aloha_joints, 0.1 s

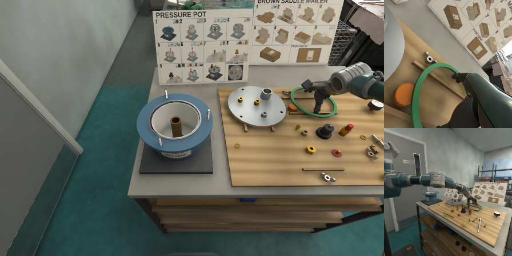R joints 94 59 -116 63 78 -38 21, 654 -497 29, -4 -19 -98, 99 -14 -2, 96, tips 17 -3 125, 24 127 113, 4 130 120, -10 40 66, -22 39 60. Torso joints 656. Base. Head 0 52. Camera 128 -5 541, 62 0 -79, 0 -100 0
[1.636, 1.026, -2.027, 1.103, 1.363, -0.665, 0.366, 1.00, 0.017, -0.003, 0.125, 0.024, 0.127, 0.113, 0.004, 0.130, 0.120, -0.010, 0.040, 0.066, -0.022, 0.039, 0.060, 0.656, 0.000, 0.000, 0.000, 0.000, 0.901]

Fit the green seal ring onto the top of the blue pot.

[1.633, 1.022, -2.026, 1.098, 1.365, -0.661, 0.367, 1.00, 0.020, 0.011, 0.127, 0.024, 0.127, 0.113, 0.004, 0.130, 0.120, -0.010, 0.041, 0.066, -0.021, 0.039, 0.059, 0.656, 0.000, 0.000, -0.001, 0.000, 0.901]
